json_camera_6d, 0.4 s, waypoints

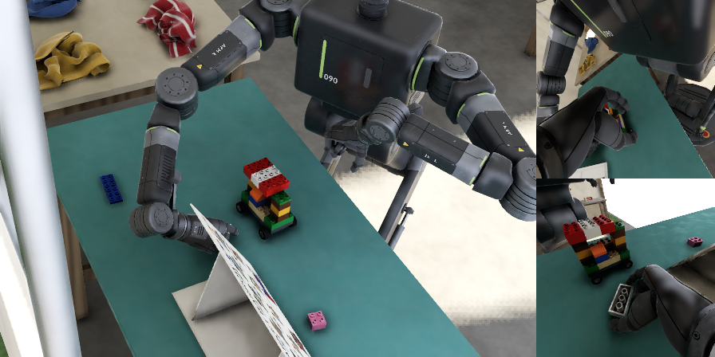R -122 117 1779, 10 11 99, 97 22 -12, 52, tips 15 1 124, 15 92 125, 6 44 75, -10 40 66, -22 39 60. L 175 -43 1717, -8 72 69, 57 60 -56, 44, tips 15 -17 124, 23 -76 126, 7 -77 125, -10 -40 66, -21 -40 59. Base. Camera 1341, 8 -72 -69
{"right": {"position": [-0.122, 0.117, 1.779], "rotation": [0.233, -0.969, 0.083, 0.968, 0.222, -0.118], "gripper": 0.052, "thumb": [0.015, 0.001, 0.124], "index": [0.015, 0.092, 0.125], "middle": [0.006, 0.044, 0.075], "ring": [-0.010, 0.040, 0.066], "little": [-0.022, 0.039, 0.060]}, "left": {"position": [0.175, -0.043, 1.717], "rotation": [0.818, -0.346, 0.459, 0.569, 0.601, -0.561], "gripper": 0.044, "thumb": [0.015, -0.017, 0.124], "index": [0.023, -0.076, 0.126], "middle": [0.007, -0.077, 0.125], "ring": [-0.010, -0.040, 0.066], "little": [-0.021, -0.040, 0.059]}, "base": [0.000, 0.000, 0.000]}

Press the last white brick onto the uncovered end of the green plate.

{"right": {"position": [-0.122, 0.119, 1.782], "rotation": [0.240, -0.967, 0.087, 0.966, 0.229, -0.123], "gripper": 0.038, "thumb": [0.015, 0.012, 0.125], "index": [0.015, 0.080, 0.125], "middle": [0.007, 0.044, 0.075], "ring": [-0.010, 0.040, 0.066], "little": [-0.021, 0.039, 0.059]}, "left": {"position": [0.175, -0.043, 1.717], "rotation": [0.819, -0.348, 0.456, 0.569, 0.598, -0.565], "gripper": 0.044, "thumb": [0.015, -0.017, 0.124], "index": [0.024, -0.077, 0.126], "middle": [0.007, -0.077, 0.125], "ring": [-0.010, -0.040, 0.066], "little": [-0.021, -0.040, 0.059]}, "base": [0.000, 0.000, 0.000]}
